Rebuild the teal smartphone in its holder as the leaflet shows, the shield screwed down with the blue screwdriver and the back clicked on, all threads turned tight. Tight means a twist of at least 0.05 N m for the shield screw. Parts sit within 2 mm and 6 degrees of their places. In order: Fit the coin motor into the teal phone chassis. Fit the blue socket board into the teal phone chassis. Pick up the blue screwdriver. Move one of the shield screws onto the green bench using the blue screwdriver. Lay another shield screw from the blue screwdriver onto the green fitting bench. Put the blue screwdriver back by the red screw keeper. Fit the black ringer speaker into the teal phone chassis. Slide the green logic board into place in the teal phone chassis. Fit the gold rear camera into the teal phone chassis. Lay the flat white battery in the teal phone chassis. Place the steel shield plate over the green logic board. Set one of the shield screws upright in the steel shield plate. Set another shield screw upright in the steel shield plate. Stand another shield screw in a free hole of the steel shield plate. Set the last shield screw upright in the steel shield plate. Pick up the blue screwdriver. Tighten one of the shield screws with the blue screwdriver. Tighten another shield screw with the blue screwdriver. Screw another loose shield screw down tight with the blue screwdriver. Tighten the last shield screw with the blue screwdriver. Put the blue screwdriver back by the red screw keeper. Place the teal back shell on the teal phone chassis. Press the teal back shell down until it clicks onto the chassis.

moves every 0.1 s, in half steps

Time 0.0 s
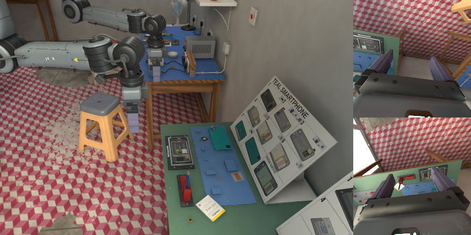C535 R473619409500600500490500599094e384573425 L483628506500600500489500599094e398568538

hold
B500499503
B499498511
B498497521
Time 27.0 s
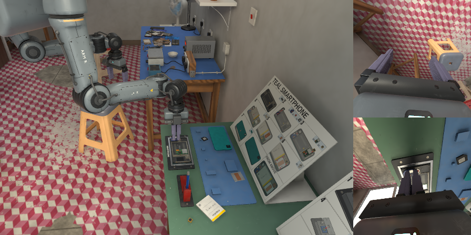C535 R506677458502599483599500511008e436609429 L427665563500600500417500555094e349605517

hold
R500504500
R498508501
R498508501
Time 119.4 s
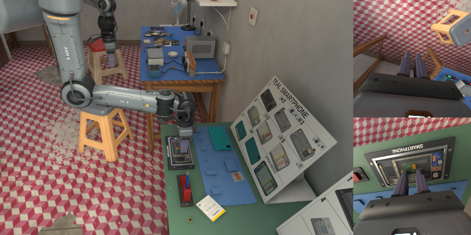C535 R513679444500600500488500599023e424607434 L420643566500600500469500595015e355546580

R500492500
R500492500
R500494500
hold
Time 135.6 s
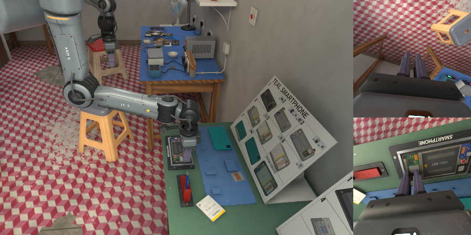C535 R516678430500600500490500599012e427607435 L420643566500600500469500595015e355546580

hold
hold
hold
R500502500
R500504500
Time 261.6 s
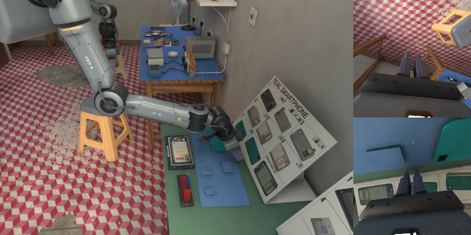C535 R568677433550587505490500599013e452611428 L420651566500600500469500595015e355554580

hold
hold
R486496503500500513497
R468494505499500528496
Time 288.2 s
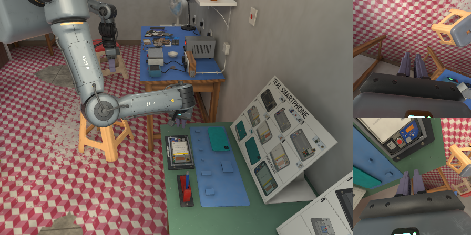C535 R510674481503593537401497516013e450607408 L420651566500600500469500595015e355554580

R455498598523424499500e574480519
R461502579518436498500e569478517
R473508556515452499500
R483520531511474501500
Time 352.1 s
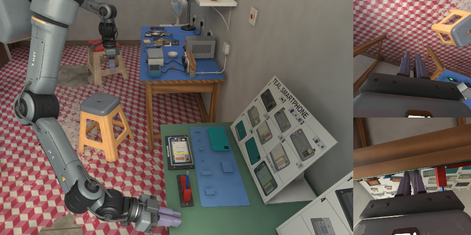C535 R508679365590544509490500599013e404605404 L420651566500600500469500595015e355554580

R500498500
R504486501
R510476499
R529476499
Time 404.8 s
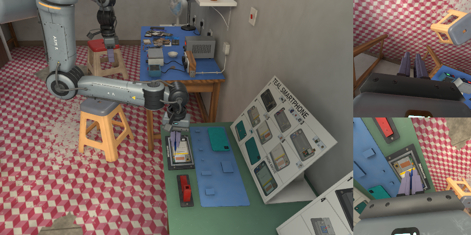C535 R505664434500600500403500523007e415600435 L420637566500600500469500595015e355540580

R498504501500602500500
R499504503500604500500
R498504501500604500500
R499504503500604500500
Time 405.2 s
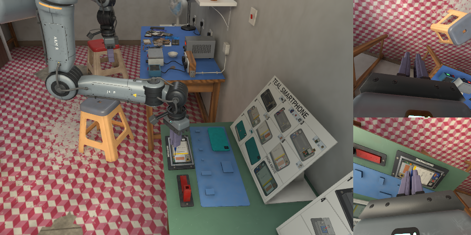C535 R505664434500600500447500585007e415600435 L420637566500600500469500595015e355540580

R499504503500604500500
R499504503500604500500
R498504501500602500500
R499504503502604499500
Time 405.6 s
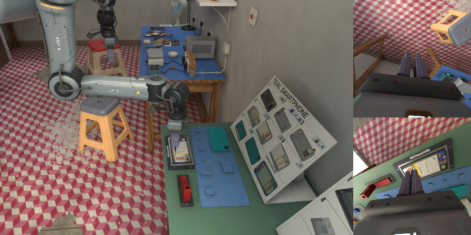C535 R505664434500600500523500597007e416600434 L420637566500600500469500595015e355540580

R499504503500604500500e523504505
R499504503501604502500
R499504503501604502500
R498504501500604500500
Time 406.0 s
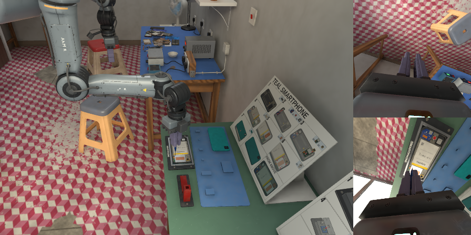C535 R505664435500600500585500552007e421601435 L420637566500600500469500595015e355540580

R500504500500604500500
R500504500500604500500e520502508
R500504500500604500500e508502506
R498504501500604500500e502500506
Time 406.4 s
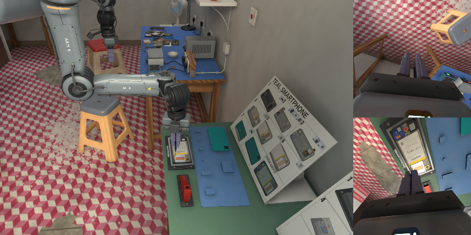C535 R505664435500600500597500476007e425601435 L420637566500600500469500595015e355540580

R498504501500604500500e502498506
R498504501501602502500e502500506
R498504501501602502500e501500504
R498504501500604500500e499500504
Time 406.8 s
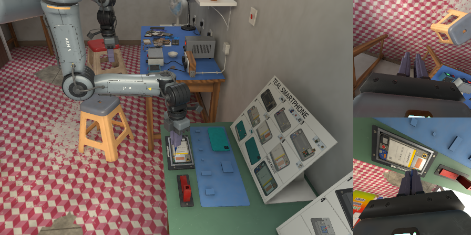C535 R505664435500600500552500415007e426601436 L420637566500600500469500595015e355540580

R498504501500604500500e499500504
R498504501500602500500e499500504
R498504501501590502500e502500506
R498504501501572502500e502500506
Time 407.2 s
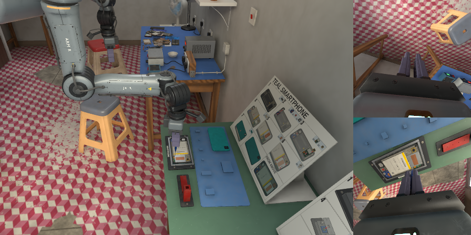C535 R505664434500600500484500401007e426601436 L420637566500600500469500595015e355540580

R498504501500552500500
R498504501500534500500
R498504501500518500500e499502503
hold
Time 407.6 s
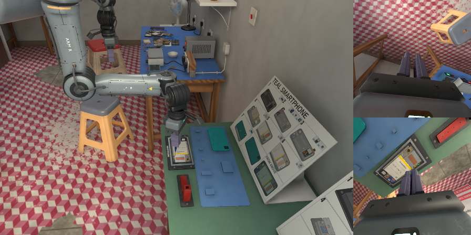C535 R505664434500600500463500407007e426601436 L420637566500600500469500595015e355540580

hold
hold
R500500500
R503496501
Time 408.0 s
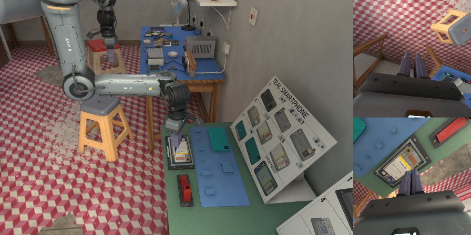C535 R505664434500600500463500407007e426601435 L420637566500600500469500595015e355540580

R504492501
R504492499500498500500
R500496500501488502500
R498498501501476502500
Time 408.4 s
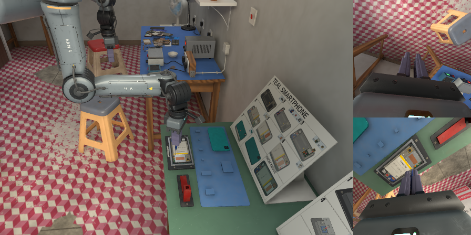C535 R506663434499600500469500405007e427601432 L420637566500600500469500595015e355540580

R500498500500460500500
R501500502502446499500
R501500502502432499500
R501500502499418498500
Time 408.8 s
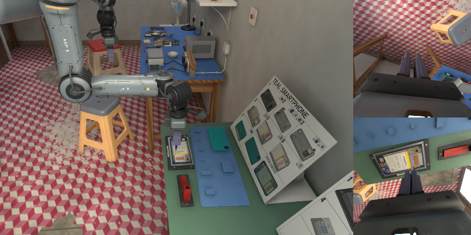C535 R506662435500600500515500401007e424601432 L420637566500600500469500595015e355540580

R499500498499408498500
R498500501500402500500
R499500503500398500500
R500500500502398499500
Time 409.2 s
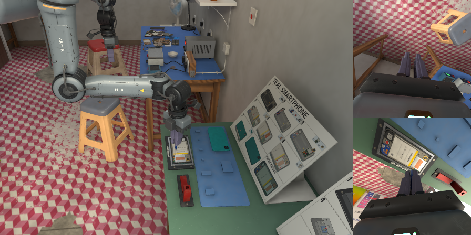C535 R506663435500600500579500439007e420601432 L420637566500600500469500595015e355540580

R500500500502400499500
R499500503500400500500
R498500501500398500500
R497500499500398500500
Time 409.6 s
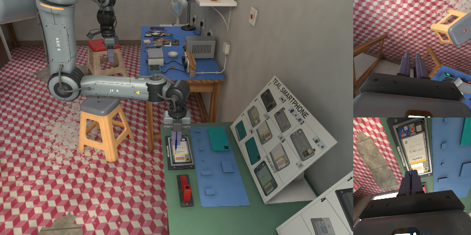C535 R505663435500600500599500513007e416600434 L420637566500600500469500595015e355540580

R500500500502400499500
R500500500502398499500
R500500500500398500500
R499500498500398500500
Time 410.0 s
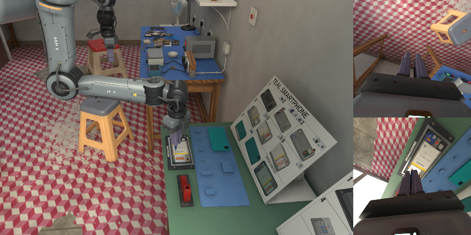C535 R505663435500600500561500579007e415600435 L420637566500600500469500595015e355540580

R499500498500400500500
R500500500500400500500
R499500498500398500500
R501500497500398500500
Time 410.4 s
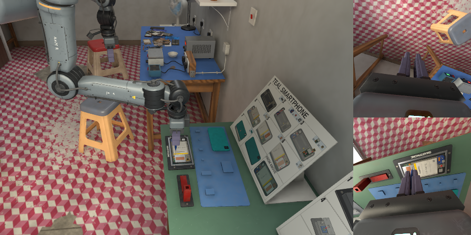C535 R505663434500600500487500599007e416600436 L420637566500600500469500595015e355540580

R500500500500400500500
R500500500500398500500e519502506
R502500499500398500500
R501498497500400500500
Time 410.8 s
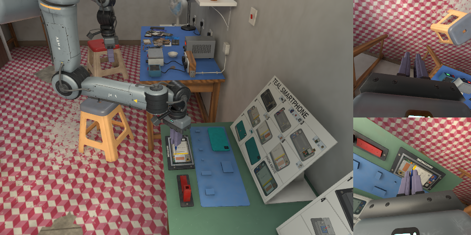C535 R505663434500600500421500561007e419601437 L420637566500600500469500595015e355540580

R500500500501398502500
R501500502501398502500
R502500499500398500500
R502500499500398500500
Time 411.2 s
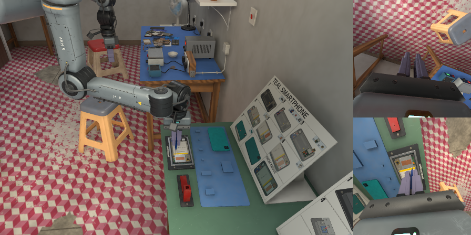C535 R506663434500600500401500487007e424601438 L420637566500600500469500595015e355540580

R502500499500400500500e515500501
R501500502500400500500e504500501
R499500503500398500500e500498500
R500500500500398500500e498498501
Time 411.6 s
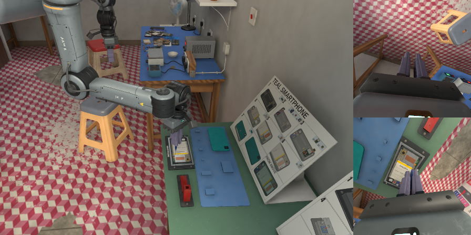C535 R506663434500600500439500421007e426601438 L420637566500600500469500595015e355540580

R502500499500398500500e500500500
R501500502500398500500e500500500
R501500502500398500500e500498500
R501500502500400500500e503500501
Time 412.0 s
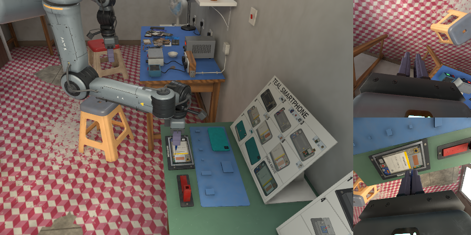C535 R506663435500600500513500401007e426601438 L420637566500600500469500595015e355540580

R500500500500412500500e504500501
R500500500500428500500
R501500502500448500500
R500500500500468500500e501498502
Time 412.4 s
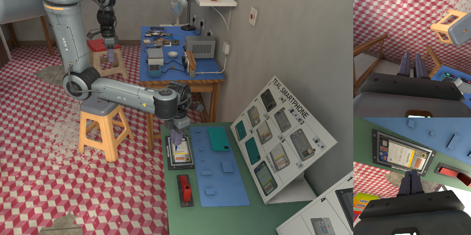C535 R506663435500600500558500419007e428601437 L420637566500600500469500595015e355540580

R500500500501484502500
R498500501
hold
hold
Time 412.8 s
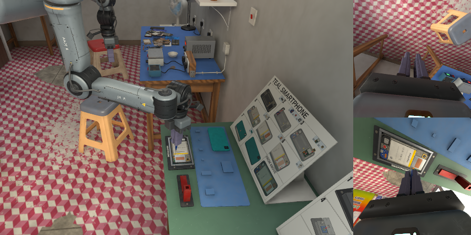C535 R506663435499600500562500421007e428601438 L420637566500600500469500595015e355540580

R500502500
R501504502
R500504500
hold
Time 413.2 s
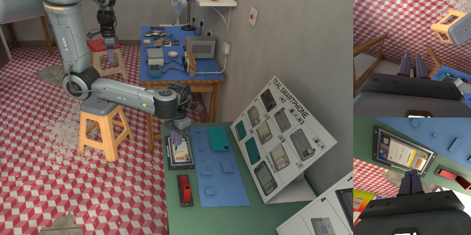C535 R506663435499600500562500421007e428601437 L420637566500600500469500595015e355540580

R500502500
hold
R498502501
R496504501500502500500
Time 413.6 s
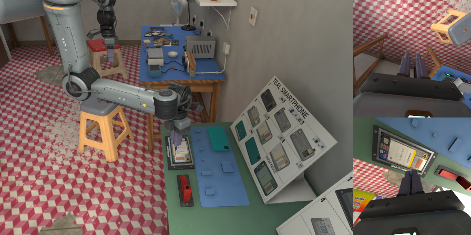C535 R506664435499600500561500421007e428601436 L420637566500600500469500595015e355540580

R496504499500512500500
R497504499500524500500
R498504501500540500500
R498504501500554500500
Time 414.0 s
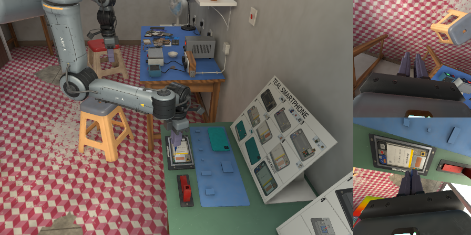C535 R505664435500600500541500409007e426601436 L420637566500600500469500595015e355540580

R498504501500570500500
R497504499500582500500
R497504499500592500500
R497504499500600500500
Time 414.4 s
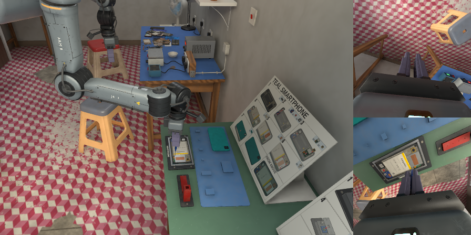C535 R505664435500600500478500402007e422601436 L420637566500600500469500595015e355540580

R497504499500604500500
R496504499500604500500
R496504501500604500500
R497504499501604502500
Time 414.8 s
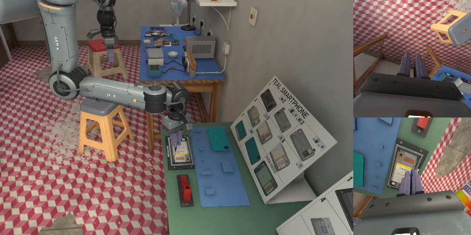C535 R505664434500600500415500447007e417600436 L420637566500600500469500595015e355540580

R498504501501602502500
R496504501500604500500
R496504501500604500500
R496504501500604500500
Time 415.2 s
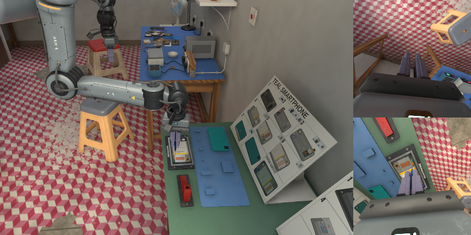C535 R505664434500600500403500523007e415600436 L420637566500600500469500595015e355540580

R498504501501604502500
R498504501501604502500
R497504503500602500500
R497504503500602500500
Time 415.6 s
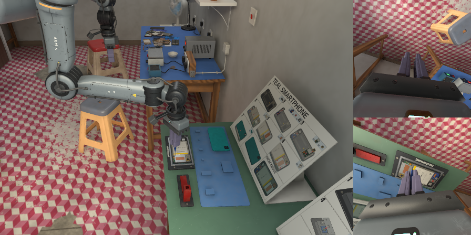C535 R505664434500600500447500585007e414600435 L420637566500600500469500595015e355540580

R499504503500604500500
R499504503501604502500
R499504503500604500500
R499504503500604500500e522502501
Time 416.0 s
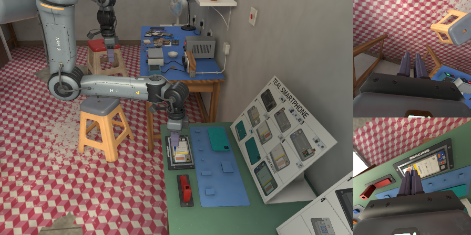C535 R505664435500600500523500597007e416600434 L420637566500600500469500595015e355540580

R500504500500604500500
R501504502500604500500
R501504502500602500500
R499504503501602502500
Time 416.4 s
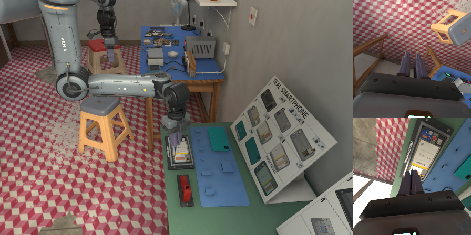C535 R505664435500600500585500553007e421601435 L420637566500600500469500595015e355540580

R498504501501604502500
R500504500500604500500e518500511
R500504500500604500500e507500508
R500504500500604500500e500500506
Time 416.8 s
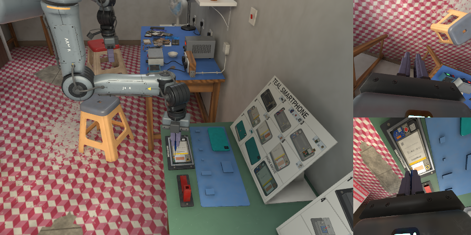C535 R505664435500600500597500476007e425601436 L420637566500600500469500595015e355540580

R498504501500602500500e499500504
R498504501500602500500e499500504
R498504501501604502500e501498504
R500504500501604502500e501498504
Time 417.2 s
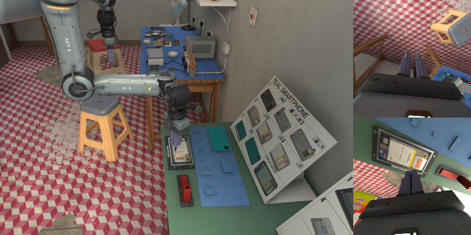C535 R505664435500600500552500415007e425601436 L420637566500600500469500595015e355540580

R500504500500604500500e502500506
R497504499500602500500e500500506
R498504501500590500500e498500505
R498504501500572500500
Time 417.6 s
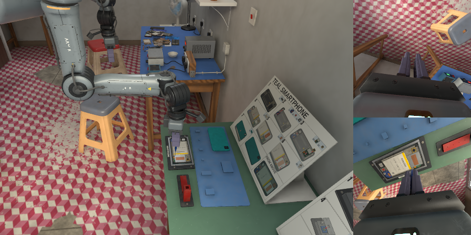C535 R505664435500600500484500401007e425601436 L420637566500600500469500595015e355540580

R498504501501552502500e501500504
R498504501501534502500
R497504499500518500500
hold
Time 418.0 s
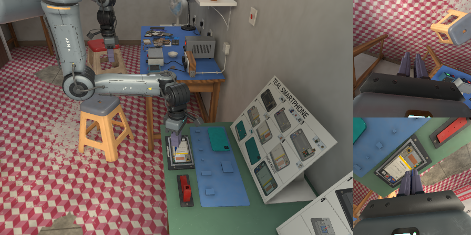C535 R505664434500600500463500407007e426601436 L420637566500600500469500595015e355540580

R498504501
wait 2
R500500500
R503496501
R504492501
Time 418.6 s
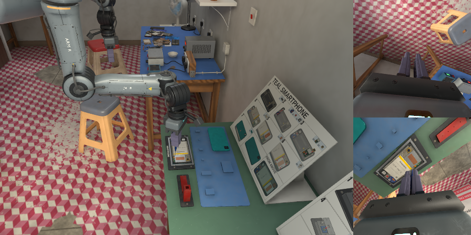C535 R505664435500600500463500407007e426601435 L420637566500600500469500595015e355540580

R504492499500498500500
R500496500500488500500
R498498501500476500500
R501500502500460500500
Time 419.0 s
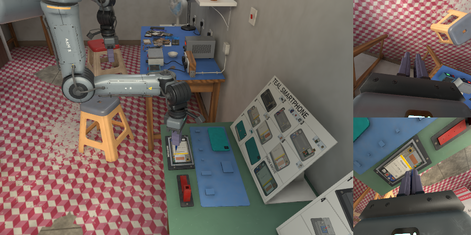C535 R506663434500600500472500404007e426601433 L420637566500600500469500595015e355540580

R501500502500446500500
R501500502500430500500
R500500500500418500500
R500500500500408500500
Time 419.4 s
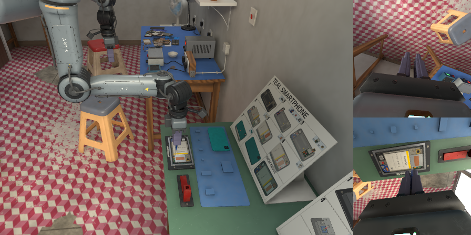C535 R506663435500600500523500403007e423601432 L420637566500600500469500595015e355540580

R498500501502402499500
R498500501502400499500
R499500503500398500500
R500500500500398500500
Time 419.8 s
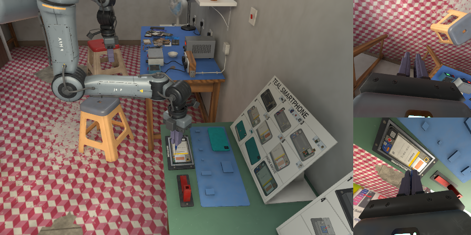C535 R506663435500600500585500447007e419600433 L420637566500600500469500595015e355540580

R500500500502400499500
R498500501502400499500
R498500501500398500500
R499498498499398498500
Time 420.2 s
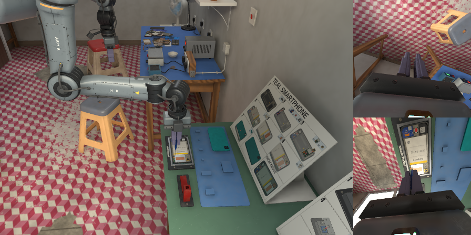C535 R505663435500600500598500522007e416600434 L420637566500600500469500595015e355540580

R499498498500398500500
R498500501500400500500
R500502500500400500500
R500500500500398500500
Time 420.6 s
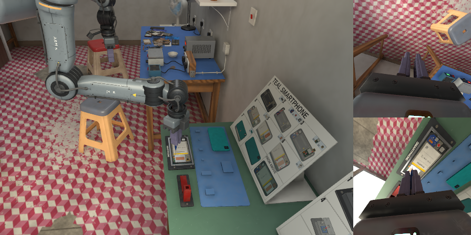C535 R505663435500600500553500585007e415600435 L420637566500600500469500595015e355540580

R499500498500398500500
R499500498501398502500
R499500498501398502500
R502500499500400500500e518502509
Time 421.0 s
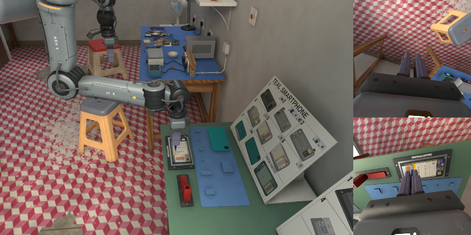C535 R505663434500600500477500597007e416600436 L420637566500600500469500595015e355540580

R502500499500400500500
R501500497500398500500
R500500500503398501500
R500500500503398501500
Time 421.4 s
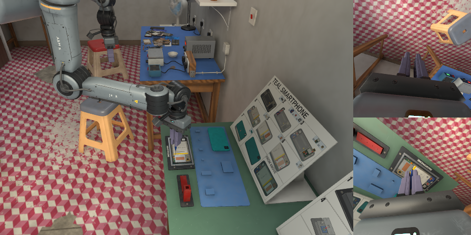C535 R505663434500600500415500553007e421601438 L420637566500600500469500595015e355540580

R503498501500398500500
R502500499500398500500
R502500499500398500500
R502500499500400500500e511500494
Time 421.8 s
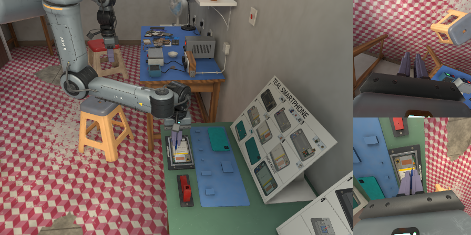C535 R506663434500600500403500477007e426601438 L420637566500600500469500595015e355540580

R501500502500400500500e501500496
R499500503500398500500e497500499
R501500502500398500500e497500499
R503500501500398500500e500500500
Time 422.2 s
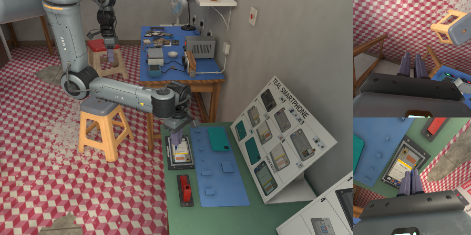C535 R506663434500600500447500415007e426601438 L420637566500600500469500595015e355540580

R501500502502398499500e500500500
R500500500502398499500e500500500
R500500500500400500500
R500500500500412500500e506502500
